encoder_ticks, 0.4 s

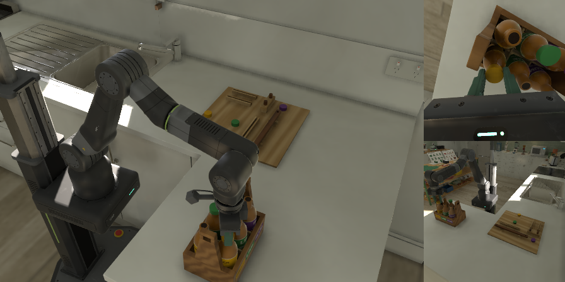R joints 9 40 59 0 80 -34, 631 -155 1084, 0 0 -100, -43 90 0, 32. Torso joints 476. Camera 827 -724 1924, -29 70 -65, 92 39 0
2149,2504,2724,2048,2962,1657,32,476

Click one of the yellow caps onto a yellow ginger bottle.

2149,2506,2725,2048,2959,1657,44,476
